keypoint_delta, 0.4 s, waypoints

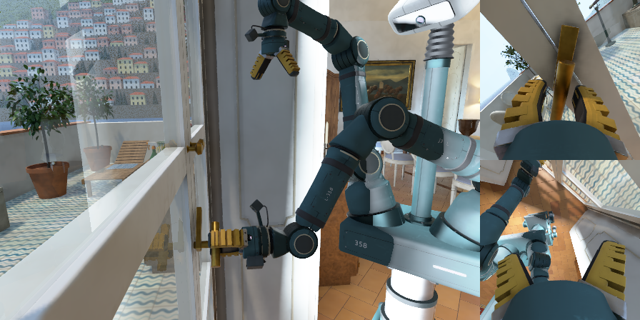R 98 -68 815, 0 100 0, -75 0 66, 87. L -65 311 577, -100 0 -7, -5 71 71, 41. Camera 1391, 0 20 98, 100 2 0

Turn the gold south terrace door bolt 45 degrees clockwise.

L540500500498532532502468468
